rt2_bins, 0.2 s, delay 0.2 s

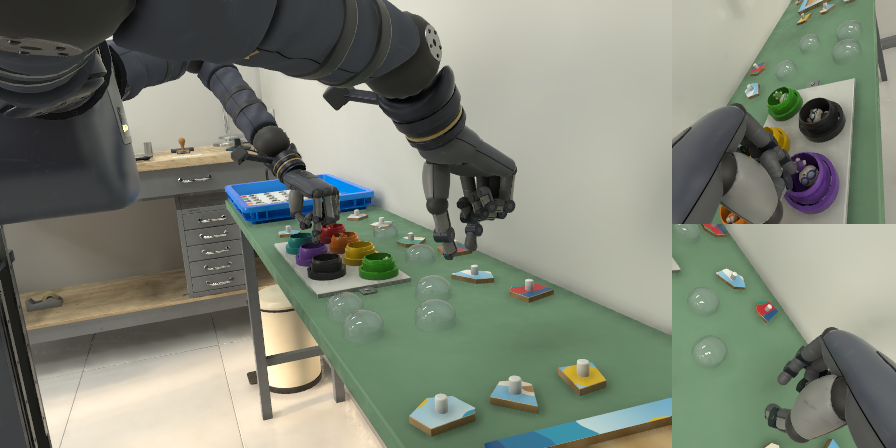R 471 -310 138, 0 0 -100, 91 42 0, 12, tips 15 28 124, 15 66 125, 7 44 74, -10 41 66, -21 39 60. L 420 135 52, -1 -22 -97, -53 83 -18, 0, tips 21 -44 80, 17 -48 125, 6 -43 74, -10 -40 66, -22 -39 60. Base. Camera 179 -829 301, 27 94 -22, 95 -30 -8

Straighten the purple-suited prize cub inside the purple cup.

0 128 128 128 128 128 128 221 128 128 128 128 128 128 128 128 128 128 128 128 128 128 128 133 132 134 144 132 129 255 128 128 128 128 128 128 128 128 128 128 128 128 128 128 128 128 128 128
